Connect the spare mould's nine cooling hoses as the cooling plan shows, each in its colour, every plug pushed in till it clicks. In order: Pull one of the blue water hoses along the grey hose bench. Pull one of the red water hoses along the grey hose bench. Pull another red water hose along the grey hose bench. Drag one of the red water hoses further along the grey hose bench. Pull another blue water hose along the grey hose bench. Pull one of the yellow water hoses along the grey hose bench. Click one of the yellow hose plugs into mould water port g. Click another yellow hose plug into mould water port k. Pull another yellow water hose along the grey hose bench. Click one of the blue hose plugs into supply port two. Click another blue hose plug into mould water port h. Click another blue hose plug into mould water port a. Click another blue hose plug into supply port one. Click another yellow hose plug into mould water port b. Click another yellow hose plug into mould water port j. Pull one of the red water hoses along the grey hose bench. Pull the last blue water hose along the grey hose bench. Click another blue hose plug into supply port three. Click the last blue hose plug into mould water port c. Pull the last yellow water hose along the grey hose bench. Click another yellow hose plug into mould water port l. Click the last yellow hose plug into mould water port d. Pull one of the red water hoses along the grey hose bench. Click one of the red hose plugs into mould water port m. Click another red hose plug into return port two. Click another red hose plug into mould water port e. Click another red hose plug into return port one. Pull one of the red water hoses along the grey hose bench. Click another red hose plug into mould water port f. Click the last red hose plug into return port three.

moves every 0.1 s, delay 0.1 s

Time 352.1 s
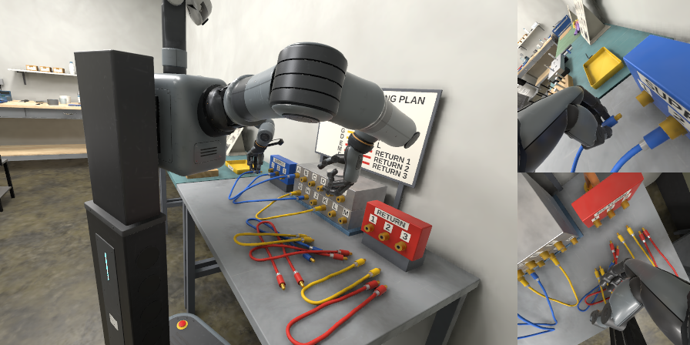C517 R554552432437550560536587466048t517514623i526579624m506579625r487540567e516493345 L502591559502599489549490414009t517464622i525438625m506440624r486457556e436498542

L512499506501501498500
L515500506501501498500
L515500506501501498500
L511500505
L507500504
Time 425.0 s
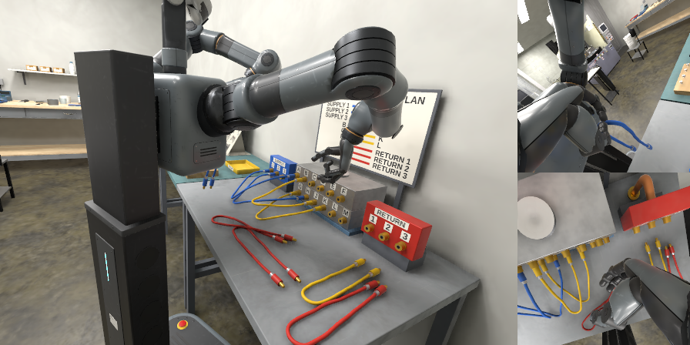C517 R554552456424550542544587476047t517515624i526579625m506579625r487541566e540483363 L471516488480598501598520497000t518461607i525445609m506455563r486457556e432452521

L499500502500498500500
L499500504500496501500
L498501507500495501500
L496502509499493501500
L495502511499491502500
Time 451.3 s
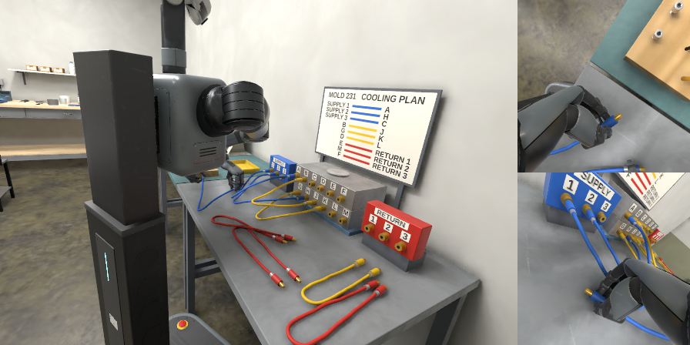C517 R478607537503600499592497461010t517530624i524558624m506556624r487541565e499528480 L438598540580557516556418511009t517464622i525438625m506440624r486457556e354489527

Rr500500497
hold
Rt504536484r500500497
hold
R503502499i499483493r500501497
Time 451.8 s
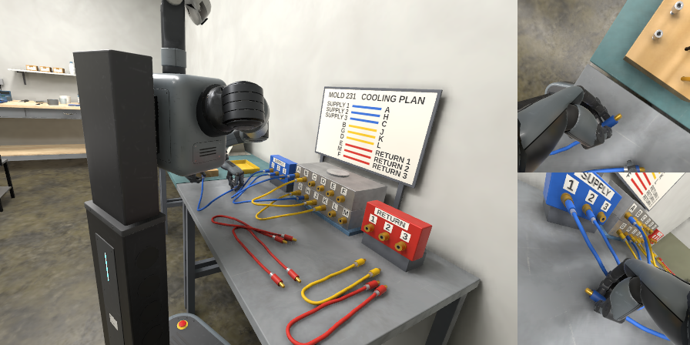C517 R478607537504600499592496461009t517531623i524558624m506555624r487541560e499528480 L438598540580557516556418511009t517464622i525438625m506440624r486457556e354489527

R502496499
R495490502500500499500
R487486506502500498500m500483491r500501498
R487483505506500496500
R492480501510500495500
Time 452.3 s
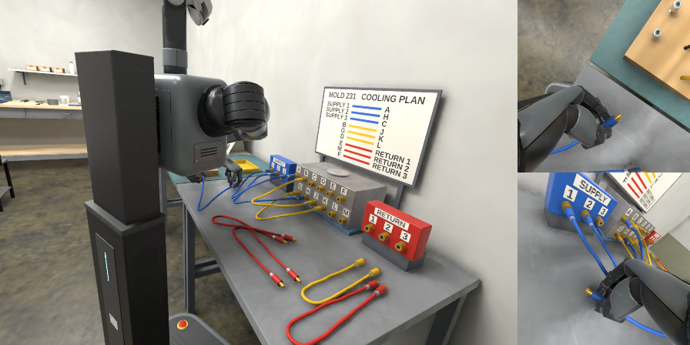C517 R475601539507600503592495461009t517532623i525558625m506556625r487542557e497525481 L438598540580557516556418511009t517464622i525438625m506440624r486457556e354489527

R498483499509500496500
R501490499506500497500
R501495500
hold
R499499499500500500500
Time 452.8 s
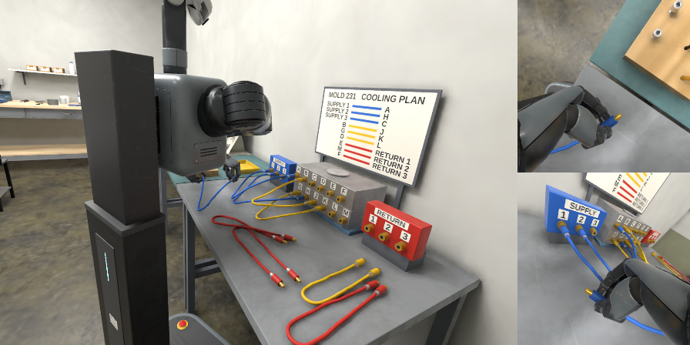C517 R475596539511599513592495460009t517532623i525558625m506556625r486542556e501522482 L438598540580557516556418511009t517464622i525438625m506440624r486457556e354489527

R500500499
hold
R501498500 L501498499501500500500
R500493500 L501493499503500501500
R502485499 L502487500506501501500
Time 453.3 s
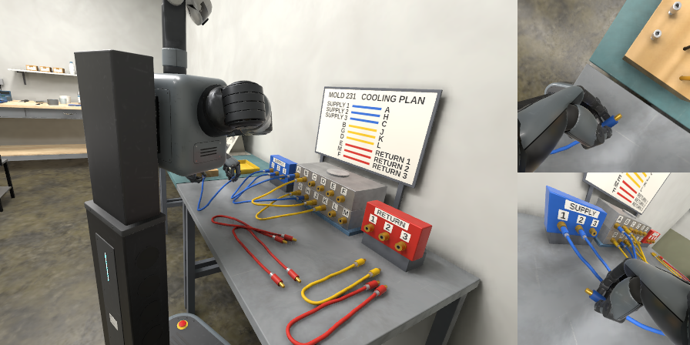C517 R475595539511599513592495461009t517532623i525558625m506556625r486542556e501521482 L438597540580557517557418509009t517464622i525438625m506440624r486457556e353489526

R505476499500501500500 L505481502511501502500
R510470499501502501500e515474500 L510481507515501502500
R517467499503502501500e518464500 L517486514517502502500
R525466501504503501500e522460496 L525493522516503502500
R532467501503505502500e523460493 L532501529513504501500e535506528
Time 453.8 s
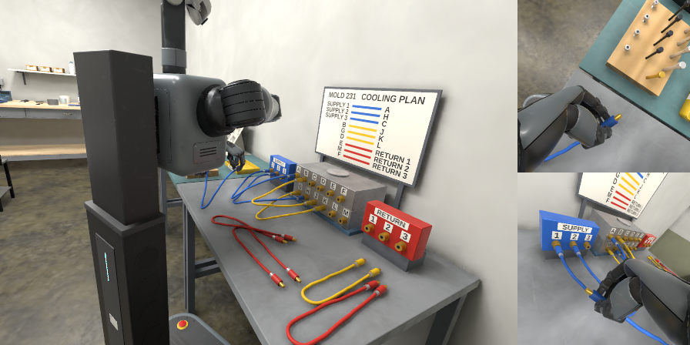C517 R482578539510598517590498457009t517532623i525558625m506556625r486542556e510506482 L445589547578555529560422485009t517464622i525438625m506440624r486457556e358488531

R537470500503507503500e525466489 L538507532509506500500e537509527
R539473498502507503500e525471486 L539509530505506500500e538508523
R541476495501508503500e525477484 L541508527502507500500e538506519
R543478491500509504500 L543507523500508500500e537506516
R544481488499510504500 L545503518498509500500e537505513
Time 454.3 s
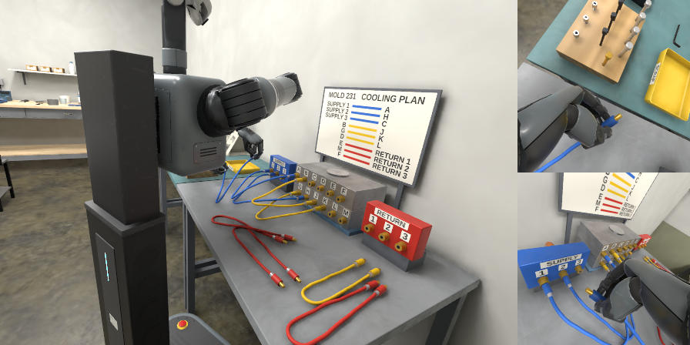C517 R504564538507598519583505445009t517532623i525558625m506556625r486542556e525491474 L467593564582553523557423471009t517464622i525438625m506440624r486457556e379492544

R545485484498511504500e523485480 L547498511497509500500e535502510
R543488479497512503500e521484478 L547492502497510501500
R539490474498512502500 L544485491498510502500
R534494469499512501500 L540480482500510502500
R529500466499512500500 L535477473503510503500
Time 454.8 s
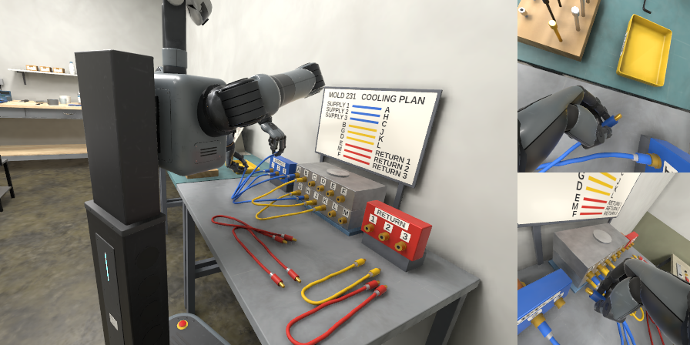C517 R527558527506599515569507428009t517532623i525558625m506556625r486542556e540485462 L492588563583556506554424464009t517464622i525438625m506440624r486457556e396491548

R522503465500511499500 L529475467505509503500
R517506464501509498500 L524475464506508503500e526484496
R513509462501509497500 L520476460507507504500
R509512460501509498500 L517479457509507504500
R506516458500508501500 L515485456509507505500
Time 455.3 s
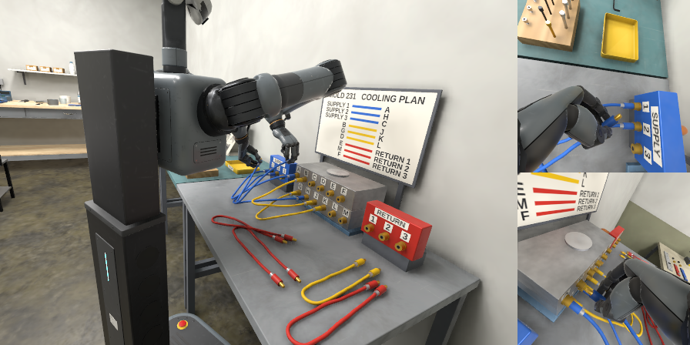C517 R537562507512598516554507416009t517532623i525558625m506556625r486542556e551484447 L505575543579561500552433447009t517464622i525438625m506440624r486457556e411484547

R504521458498506507500 L513492456507506508500
R503525461496505511500 L510505461504505510500
R503529468495503513500 L510520471501504509500e537507489
R504528479495502512500 L508527483499502507500
R504520491497501508500 L506523494500501504500
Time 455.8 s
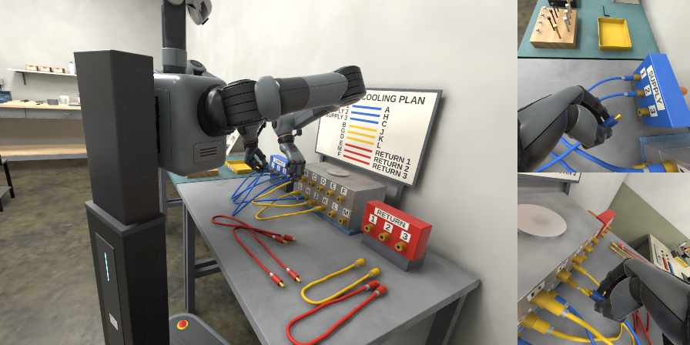C517 R540576488496599509546510412009t517532623i525558625m506556625r486542556e558490434 L512581525568573498557445439009t517464622i525438625m506440624r486457556e430485542

R502511498499500504500 L503514500
L500505501
L499501500
R500499499
hold
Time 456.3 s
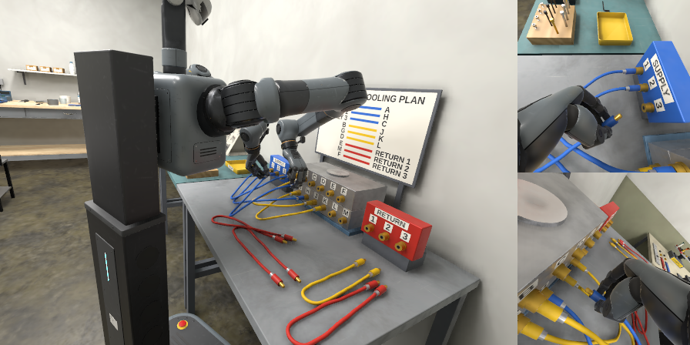C517 R540579487492599508545511412009t517532623i525558625m506556625r486542556e559492433 L513585525567574498557446438009t517464622i525438625m506440624r486457556e433487542

hold
hold
hold
hold
hold
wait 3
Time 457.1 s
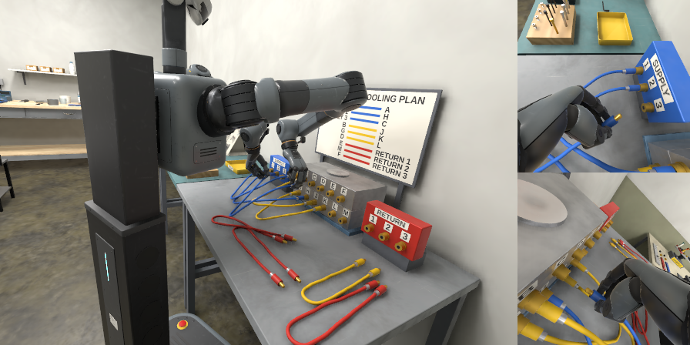C517 R540579487492599508545511412009t517532623i525559625m506556625r486542556e559492433 L513585525567574498557446438009t517464623i525438625m506440624r486457556e433487542

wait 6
R506499503499499501500
R513499507
R516499508
R516499508500499500500
R512500506
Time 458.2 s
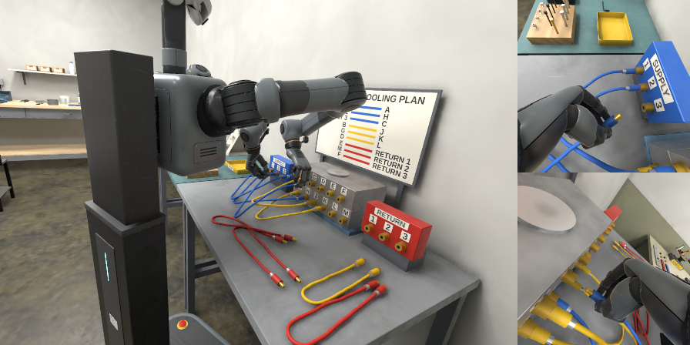C517 R546579490491599507546510412009t517532623i525559625m506556625r486542556e559492434 L513585525567574498557446438009t517464623i525438625m506440624r486457556e433487542

R508500503500500500500
R506499502
R505499502
R504500503
R504500502
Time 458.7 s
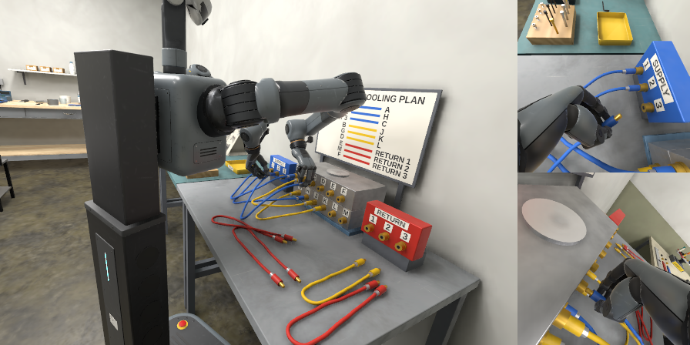C517 R550579492491599507546510412009t517532623i525558625m506556625r486542556e559493435 L513585525567574498557446438009t517464623i525438625m506440624r486457556e433487542

hold
hold
hold
R502499501
R503499502
R504500503501500500500
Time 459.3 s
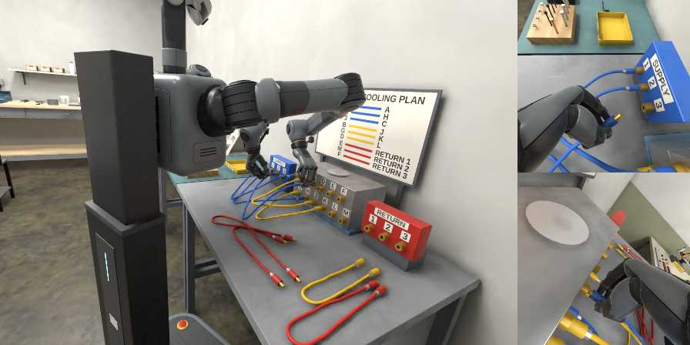C517 R551579493491599507546510412009t516532623i525559625m506556625r486542556e558493435 L513585525567574498557446438009t517464623i525438625m506440624r486457556e433487542

R505500504502500501500
R507499505502500501500
R507499505502500501500
R507499505503500501500
R507499506503500500500
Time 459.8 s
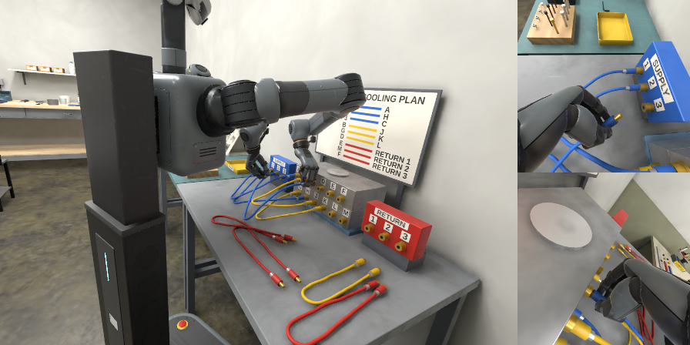C517 R552579494489599509546513412009t516533623i525559625m506557625r486542556e559493434 L513584525567574498557446438009t517464623i525438625m506440624r486457556e433487542

R508500506503500500500
R508500507503500500500
R507500505503500500500
R506500503503500501500
R507500502503500501500
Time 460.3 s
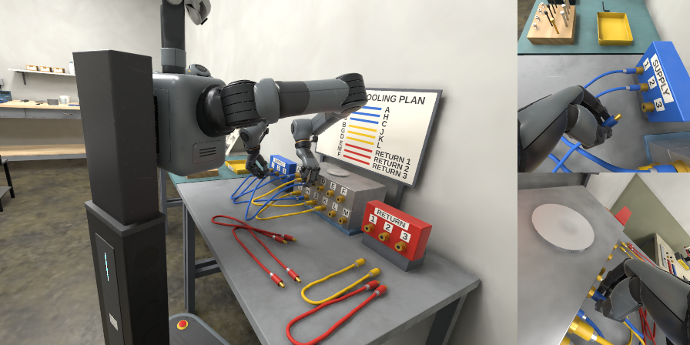C517 R553579494487598513546517413009t516533623i525560625m506557625r486542556e560493432 L513584525567574498557446438009t517464623i525438625m506440624r486457556e433487542

R507500502503500500500
R508500502503500500500
R508500502503500501500
R508500503503500501500
R507499504503500500500
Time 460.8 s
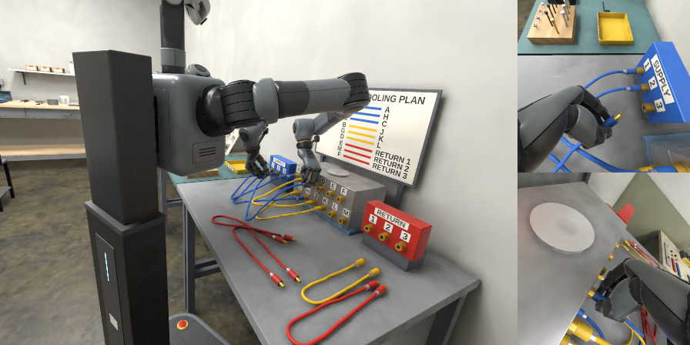C517 R553579494484597517545522414009t516533623i525559625m506557625r486542556e560493429 L512584525567574498557446438009t517464623i525438625m506440624r486457556e433487542

R505499503 L503501500
R502499501
R500499500
R499499499
R499499500 L499500501
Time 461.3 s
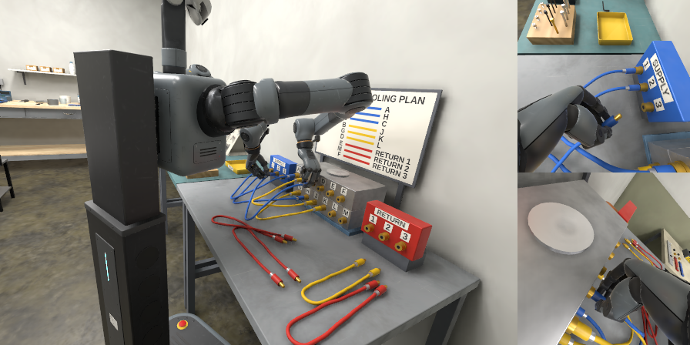C517 R553579494485597518545523414009t516533623i525559625m506557625r486542556e561493428 L513585525567574498557446438009t517464623i525438625m506440624r486457556e433487542

hold
hold
hold
Rt505534485i498481492
Rt503524491i499489495m500490493r500500502
R500499500t501502499i500504499m500506499r500498506
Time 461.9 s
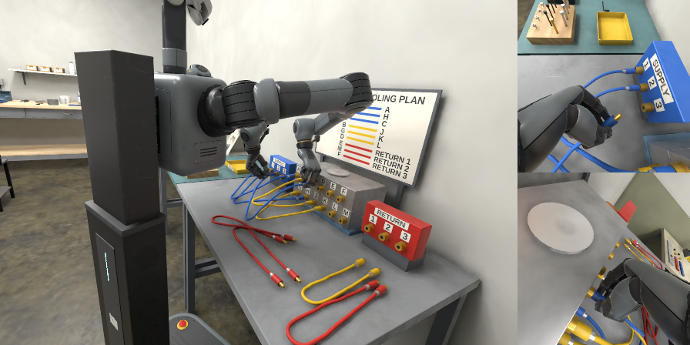C517 R553579494485597519545524414009t516533623i525559625m506557625r486542557e561493428 L513585525567574498557446438009t517464623i525438625m506440624r486457556e433487542

Rt500487501i501511500m500513500r500499507
Rt500484501i501514500m500514500r500500507
Rt500484500i501513500m500514500r500499505
Rt500494500i501506500m500507500
Rm500503500
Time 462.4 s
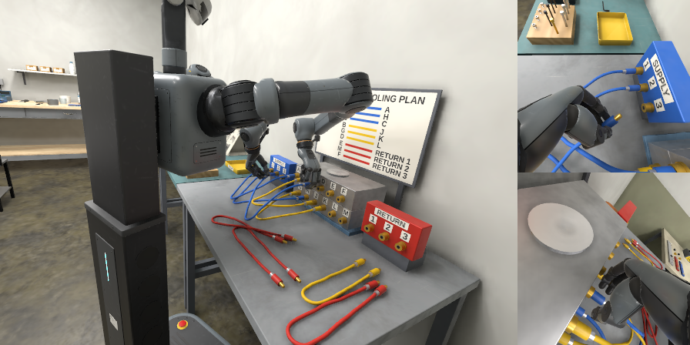C517 R553579494485597519545524414041t517517624i526575625m506575625r487540566e561493428 L513585525567574498557446438009t517464623i525438625m506440624r486457556e433487542

hold
Rt500501500
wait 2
R500499500
R498492499499500499500
R493485498497500497500e497488504
R481483494495500495500e496487507
